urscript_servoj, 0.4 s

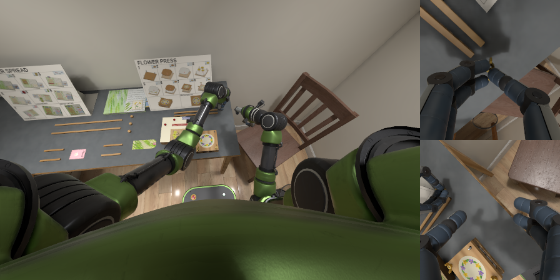R joints 11 -10 134 38 -75 122, 497 -221 142, 45 0 -90, -61 -73 -30, 60, tips 0 -39 145, 12 38 146, -12 37 147. L joints -30 32 70 14 -58 157, 644 -129 55, 9 -4 -99, 64 -76 9, 0, tips 0 6 145, 12 -9 146, -12 -8 147. Torso joints 598. Base. Camera 94 -7 781, 41 -3 -91, -9 -100 0
servoj([0.1837, -0.1794, 2.3339, 0.6660, -1.3062, 2.1246]) # right
rq_move(134) # right
set_thumb([0.000, -0.039, 0.145]) # right
set_index([0.012, 0.038, 0.146]) # right
set_middle([-0.012, 0.037, 0.147]) # right
servoj([-0.5254, 0.5523, 1.2201, 0.2445, -1.0172, 2.7317]) # left
rq_move(255) # left
set_thumb([0.000, 0.006, 0.145]) # left
set_index([0.012, -0.009, 0.146]) # left
set_middle([-0.012, -0.008, 0.147]) # left
set_torso([0.598])
set_base([0.000, 0.000, 0.0000])

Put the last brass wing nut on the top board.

servoj([0.1830, -0.1786, 2.3327, 0.6650, -1.3055, 2.1248]) # right
rq_move(133) # right
set_middle([-0.012, 0.038, 0.147]) # right
servoj([-0.4997, 0.2868, 1.6229, 0.4622, -1.0326, 2.3680]) # left
set_thumb([0.000, -0.001, 0.142]) # left
set_index([0.012, -0.004, 0.144]) # left
set_middle([-0.012, 0.000, 0.144]) # left
